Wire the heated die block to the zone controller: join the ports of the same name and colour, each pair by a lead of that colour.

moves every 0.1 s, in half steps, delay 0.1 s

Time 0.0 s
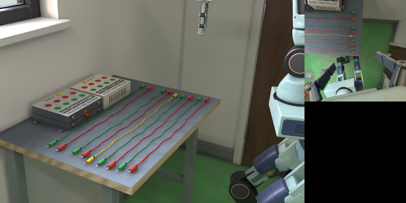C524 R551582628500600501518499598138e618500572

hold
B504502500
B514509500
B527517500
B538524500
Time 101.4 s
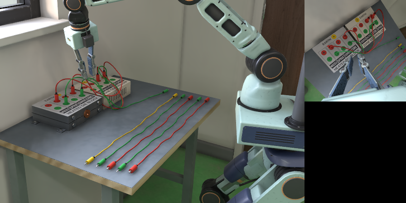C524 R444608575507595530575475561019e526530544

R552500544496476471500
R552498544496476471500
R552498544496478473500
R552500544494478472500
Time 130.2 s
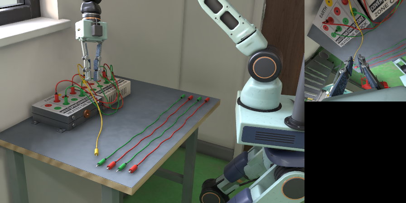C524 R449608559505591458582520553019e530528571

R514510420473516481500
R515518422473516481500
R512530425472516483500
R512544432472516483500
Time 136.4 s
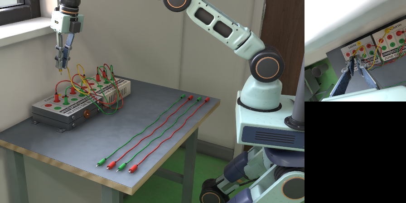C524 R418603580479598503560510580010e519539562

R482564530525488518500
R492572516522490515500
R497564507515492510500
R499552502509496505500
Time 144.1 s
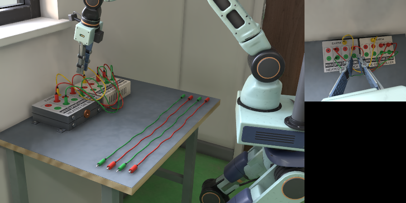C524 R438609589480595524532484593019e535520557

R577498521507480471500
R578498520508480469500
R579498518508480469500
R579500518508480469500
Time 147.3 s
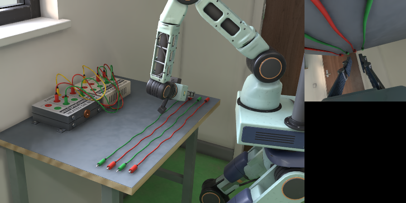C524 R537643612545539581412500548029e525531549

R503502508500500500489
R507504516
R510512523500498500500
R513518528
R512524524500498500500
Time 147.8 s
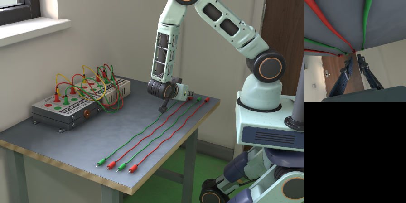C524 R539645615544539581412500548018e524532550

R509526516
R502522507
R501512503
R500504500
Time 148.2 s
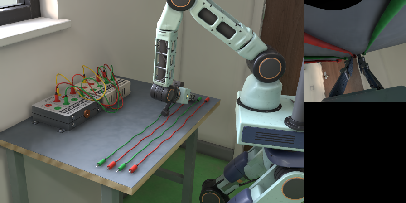C524 R540650619544539581412500547018e520536551

R500504500
R500504500498500499481
hold
hold
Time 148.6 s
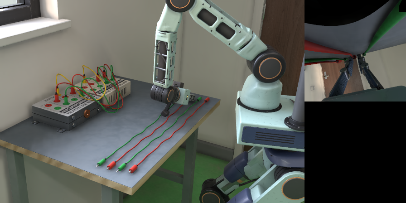C524 R540650619543538581412500547017e520537551

hold
hold
hold
hold
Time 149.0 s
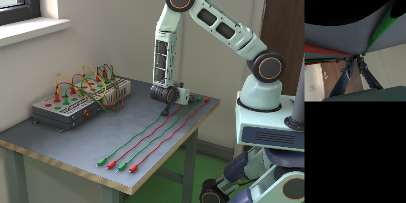C524 R540650619543539581412500547012e520537551

hold
R500488496497502503500
R495470490493502506500
R484442485490506513500
R470422482486510518500
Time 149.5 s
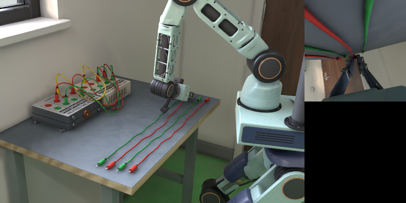C524 R539646618543543580412499548012e524532552

R457412483483514521500
R446412485482514523500
R432418487482514525500
R424426490482514523500
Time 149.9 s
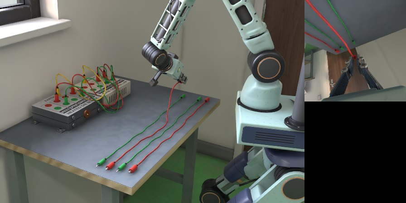C524 R527624614540562567419490558012e550510555

R417434492482514525500
R415438493482514525500
R410440493481514527500
R408446494481514527500
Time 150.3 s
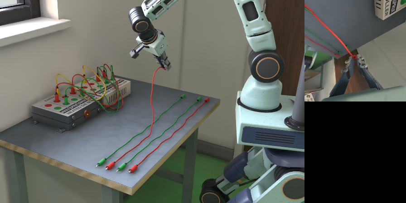C524 R511611612535576554427485567012e556508556

R409458492481514527500
R405468491481514527500
R402478492481514527500
R400486491481514527500
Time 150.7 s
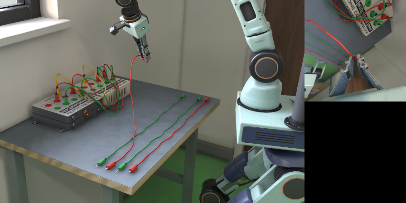C524 R491602610523589539439483577012e554509559

R400492491481514527500
R403496490483514528500
R403498490482514530500
R401498490480514529500
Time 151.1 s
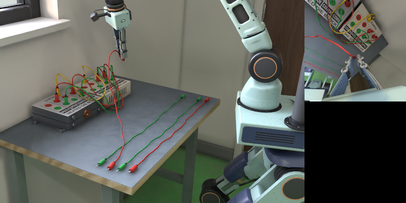C524 R469600608508597524451483586012e546514564

R402500492480516529500
R405504491481516527500
R407512490480514529500
R413528492480514529500
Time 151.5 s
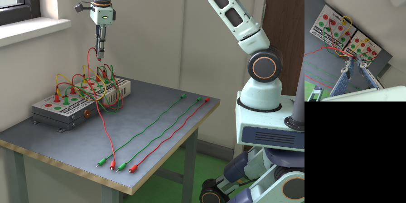C524 R448600606490599509464488593012e538521570

R429550496480516529500
R449572499481516527500
R474584507484514526500
R496586516486510520500
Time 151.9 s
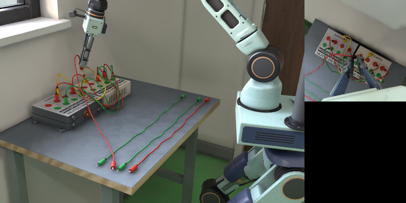C524 R433614605469595495477497597012e534527578

R509568521490508513500
R515548523495504507500
R514526518499502504500
R511514515
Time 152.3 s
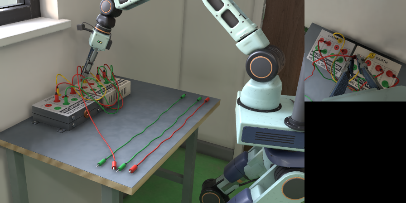C524 R435625609462592492481501598012e536528583

R505504508
R502502505
hold
R502502501
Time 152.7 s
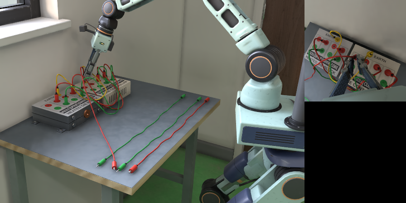C524 R436626611462592492481500598012e537528585

R500504500
R500504500
hold
hold
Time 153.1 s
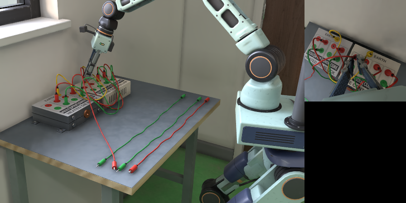C524 R436626611462592492481500598012e537528585

hold
R499508502
R499516504
R499518504
R500514500
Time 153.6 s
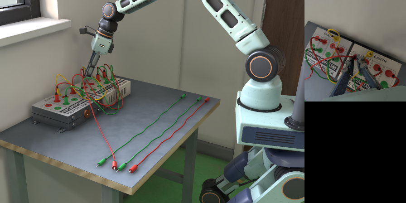C524 R436629612462592492481500598012e536529585

R501514498
R500520500
R502524501
R502528501
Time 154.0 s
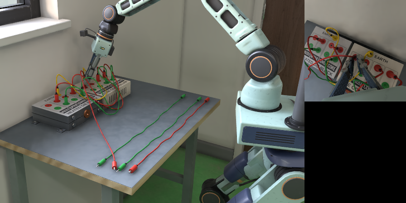C524 R436631612461592492481500598012e536530586

R502534501
R504534501
hold
R502530501
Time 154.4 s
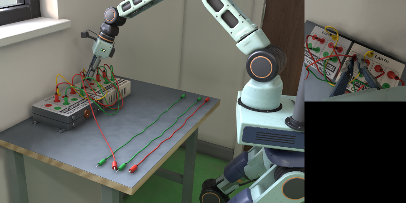C524 R436632612459591492481500598012e536530587

R502518501
R500504500
R500502500
hold
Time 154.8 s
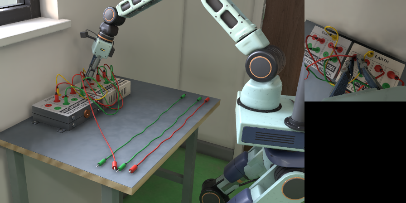C524 R436632612461592492481500598012e536530586

R500502500
hold
R500502500500500500510
R500502500500500500508
hold
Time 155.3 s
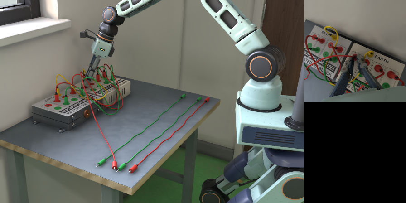C524 R436632612461592492481500598014e536530586

hold
R499498502
R497494501
R498492499
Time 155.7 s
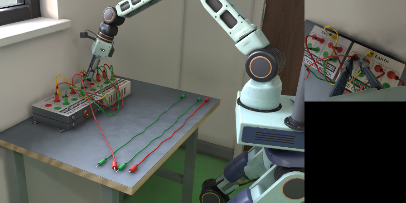C524 R436632612461592492481500598021e536530586

R498490499
R498488499
R497488501
R497488501
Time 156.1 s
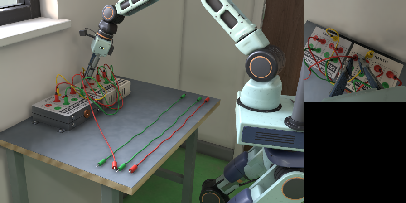C524 R436630612461592492481500598021e536530586

R498490499
R496490499
R496488499
R497488501
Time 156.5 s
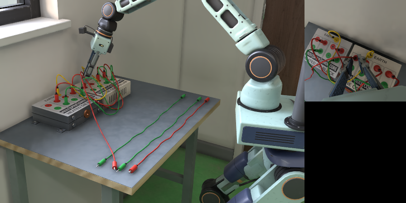C524 R435627611461592492481500598021e536529585

R497490501
R498490499
R498490499
R498488499
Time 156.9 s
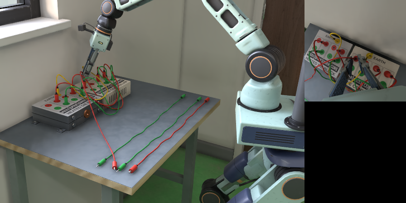C524 R435625612461592492481500598021e536529585

R498490499
R496488499
R496488499
R498490499
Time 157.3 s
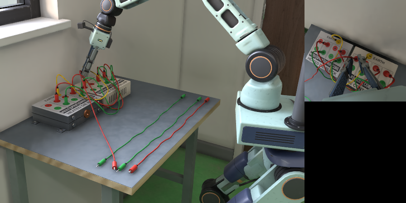C524 R434622611461592492481500598021e537528584

R500494500
hold
hold
hold
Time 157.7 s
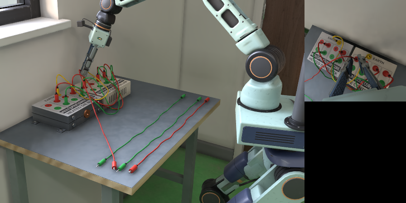C524 R434621611461592492481500598021e537528584

R508490501
R516476504
R528460506
R536454507
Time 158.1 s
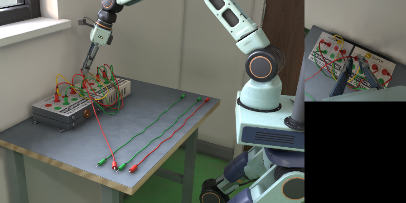C524 R436618612461592492481500598021e539526584

R534458507
R522470504498498499500
R510488502
hold
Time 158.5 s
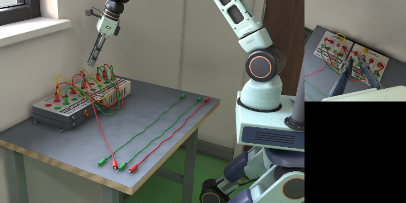C524 R442610613461592492481500598021e545520583

hold
hold
R502500488498504495500
R506498472495508492500
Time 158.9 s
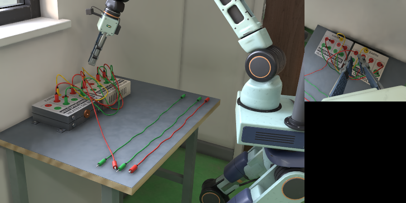C524 R443610612463592491482502598021e545521582

R512498453491512486500
R518498438486516480500
R519498430485520477500
R519498424484520475500
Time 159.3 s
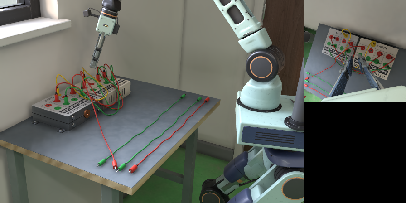C524 R446609602472595487492511599021e543520579

R520496422482520474500
R519498424482520474500
R520498422482522474500
R520498422482522474500
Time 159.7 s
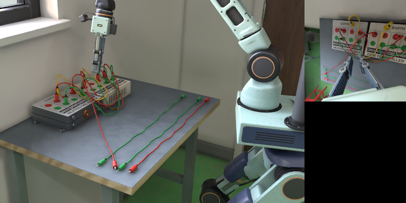C524 R450609585488597478511523597021e540521573

R519498424482520476500
R519498424482520476500
R519500424482520474500
R519500424482520474500
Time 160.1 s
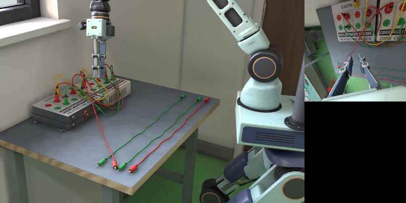C524 R454608568501594467532531590021e536522570

R518498426482520476500
R520498426483522476500
R518500426483522476500
R518502426482520474509
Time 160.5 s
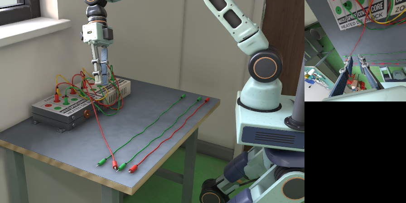C524 R458608551512588454552534578021e533524567

R519504428482520474500
R520508426482520476500
R519514430483520476500
R516524431482522474500
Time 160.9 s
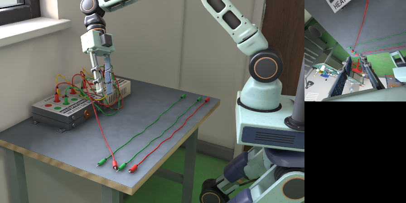C524 R463609535520578441569532565030e531526566

R515532435482522476500
R516538437482522476500
R515544444483522476500
R514554447483522476500
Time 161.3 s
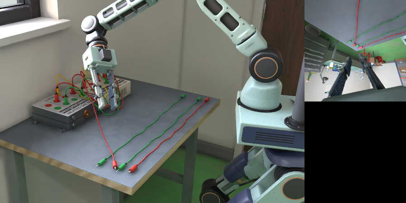C524 R466617521522565427585524548030e528529565

R512558453483520476500
R511562455482520474500
R509562461483522476500
R510564463485522477500
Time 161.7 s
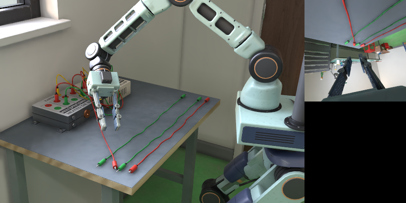C524 R469630510521551417594512531030e522537567

R510554469486518482500
R508542475489514485500
R505528482495508492500
R502518488498504495500
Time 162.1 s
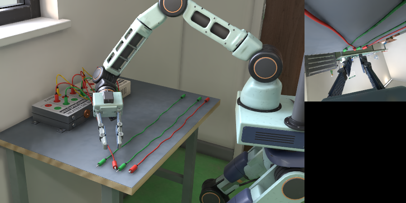C524 R471642503517540410598501518030e516548570

R503510493499502497500
R501506496
hold
hold
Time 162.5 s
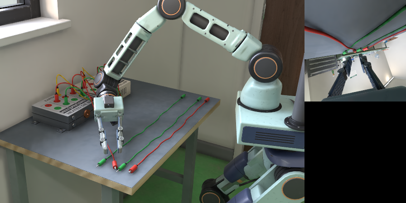C524 R471643502516539409598500517030e515549570

hold
R503502493500500500489
R504506484
R508514475
R509520471
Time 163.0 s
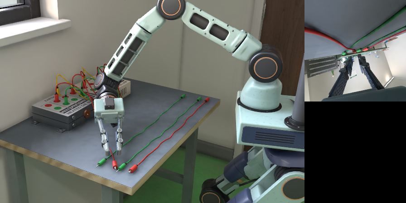C524 R472644500516539409598500518018e515549570

R507524477
R503526486
R501520492
R501514496
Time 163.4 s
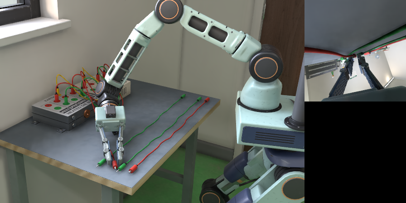C524 R473650495516539409598500518019e513553568

R500506500
hold
R500504500503500499491
R500504500503500499491
R500504500502498501482
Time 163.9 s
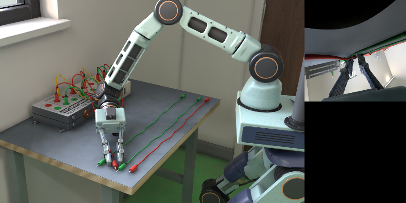C524 R473650495516538409598500518018e513553568

hold
R502504501501500498500
hold
hold
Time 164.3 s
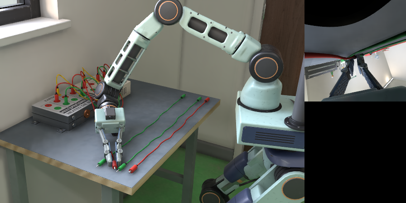C524 R473650495517539409598500518012e513553568

hold
R500490506504498501500
R499472513507496505500
R494442521513494510500
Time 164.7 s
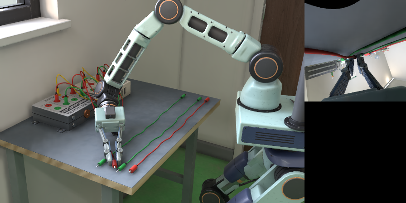C524 R473648496517540410598501519012e513552568

R487422529519490512500
R480416540524486516500
R473418547525484518500
R469424552527486519500
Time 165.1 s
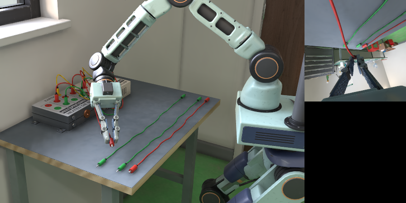C524 R469632503518556419596508527012e521537564

R465432557528486517500
R462436560526486516500
R458442563525484518500
R460448564525486518500
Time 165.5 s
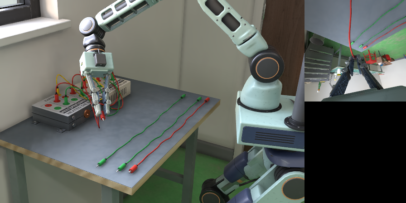C524 R461617516517573434591514539012e528528560

R459452566527486519500
R459460568527486519500
R456468569527486519500
R455478571527486519500
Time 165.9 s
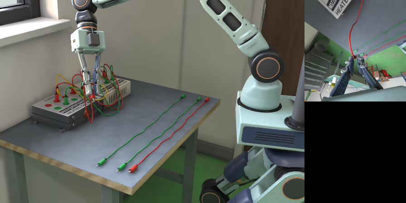C524 R452606531512587452584517552012e529527558

R455486573527486519500
R456492575527486519500
R457496573527486519500
R457498573527486519500
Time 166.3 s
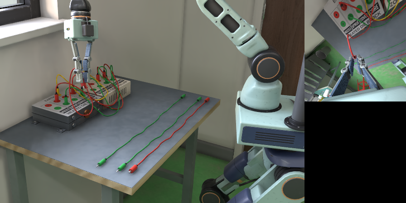C524 R442603548503596472575517564012e527529557

R456498575527486519500
R458498576529486520500
R458500574529488520500
R458506574529486520500
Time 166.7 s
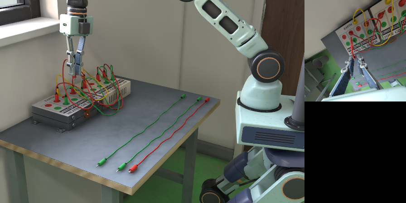C524 R433603564491599492565512575012e525530557

R459516572527486519500
R465532564526486521500
R471550553526486521500
R479566537525488518500
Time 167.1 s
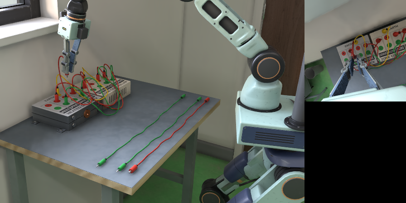C524 R424608579477597510555505583012e526530557

R488574521520490514500
R495564509513494510500
R499550502507498505500
R500536500
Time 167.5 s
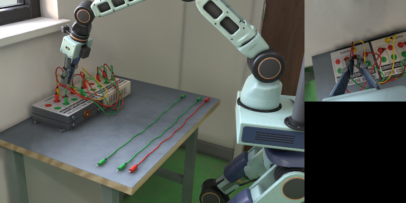C524 R422623583467592521549498587012e526530553

R500522500
R500512500500500500500
R501508498
hold
